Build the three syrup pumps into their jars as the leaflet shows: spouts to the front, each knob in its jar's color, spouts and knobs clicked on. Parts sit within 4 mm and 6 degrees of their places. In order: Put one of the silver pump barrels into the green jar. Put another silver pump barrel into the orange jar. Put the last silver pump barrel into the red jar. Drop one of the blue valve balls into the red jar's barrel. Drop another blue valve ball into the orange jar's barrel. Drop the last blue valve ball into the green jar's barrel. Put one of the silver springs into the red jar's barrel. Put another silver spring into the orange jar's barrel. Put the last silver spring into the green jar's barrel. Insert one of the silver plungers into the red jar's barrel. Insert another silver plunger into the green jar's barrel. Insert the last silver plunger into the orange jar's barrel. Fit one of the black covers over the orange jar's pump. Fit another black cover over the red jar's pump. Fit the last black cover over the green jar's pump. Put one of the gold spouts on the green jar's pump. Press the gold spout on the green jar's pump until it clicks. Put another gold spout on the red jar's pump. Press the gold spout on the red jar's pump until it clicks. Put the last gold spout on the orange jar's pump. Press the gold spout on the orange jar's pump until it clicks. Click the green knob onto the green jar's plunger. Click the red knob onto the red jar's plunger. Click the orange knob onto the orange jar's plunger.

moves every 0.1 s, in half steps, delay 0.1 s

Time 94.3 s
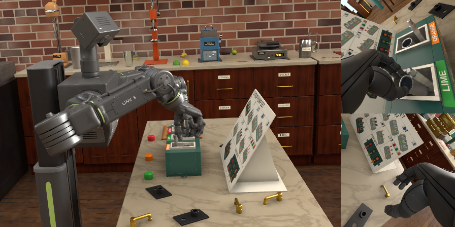C514 R508602566500600500587500550041t513512605i520566606m505566605r492534555l482532550e426583521 L509637685500600500453500588022t512478605i520444605m505443606r492467555l482467550e465592772

L498438513500496500500
L498416535500490500500
L499416568500480500500
L498436602500472500500
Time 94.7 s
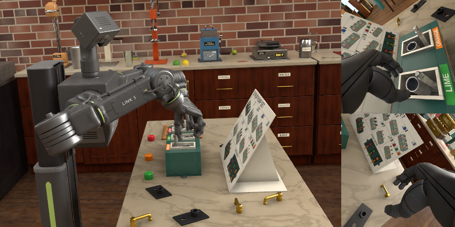C514 R508603566500600501587500550041t513512605i520566606m505566605r492534555l482532550e426583521 L509629687500600500451500587035t512484605i520437605m505437606r492466555l482467550e463590773

L498468627500464500500
L499496640500460500500
L499516643500458500500
L499528643500458500500
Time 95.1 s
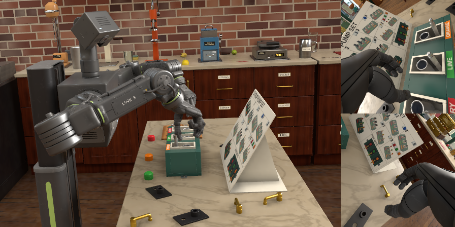C514 R508602566500600501587500550041t513512605i520566606m505566605r492534555l482532550e426583521 L509621705500600500436500577035t512485605i520437605m505437606r492466555l482467550e446588779

L499534643501458501500e394500505
L499536643501458501500e405502500
L500538641501460501500e418504496
L500538639501460499500
